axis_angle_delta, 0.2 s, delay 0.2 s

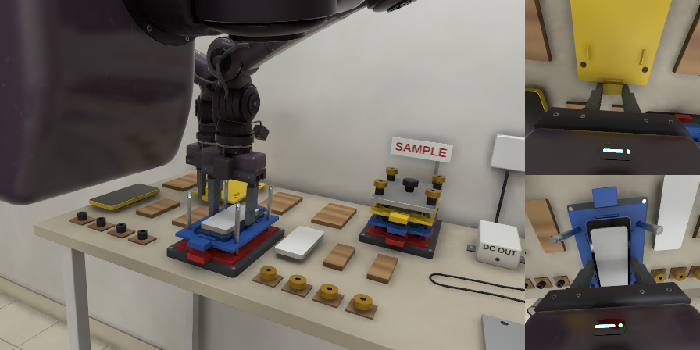R 428 3 66, 0 0 -100, 0 -100 0, 67. L 590 162 24, 0 0 -100, 1 -100 0, 33. Base. Camera -201 -371 354, 86 43 -28, 46 -89 6

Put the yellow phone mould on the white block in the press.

right position: 1.8 -4.2 3.5; rotation: 0.60 -0.69 -0.40 0.1
left position: -1.0 -0.7 6.2; rotation: -0.22 -0.97 0.14 0.2; gripper: 0.0
base: 0.0 0.0 0.0
